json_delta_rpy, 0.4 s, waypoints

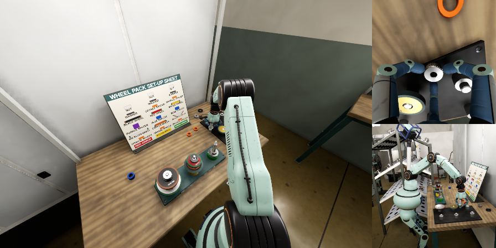R 455 -380 867, 1 1 -100, 58 -81 0, 41, tips 0 -29 133, 25 14 132, -25 14 132. Base. Head -36 44. Camera 39 161 1536, 58 -43 -69, -59 -80 0

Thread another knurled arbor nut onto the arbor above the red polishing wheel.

{"arm": {"position": {"x": 0.1, "y": -0.2, "z": -5.8}, "rotation": {"roll": -0.2, "pitch": -0.2, "yaw": 0.0}, "grip": 0.23, "thumb": {"thumb_x": 0.0, "thumb_y": 2.0, "thumb_z": -0.4}, "index": {"index_x": -3.9, "index_y": -2.3, "index_z": 0.6}, "middle": {"middle_x": 4.9, "middle_y": -2.5, "middle_z": 0.5}}, "base": {"forward": 0.0, "left": -0.1, "turn_left": 0.0}}
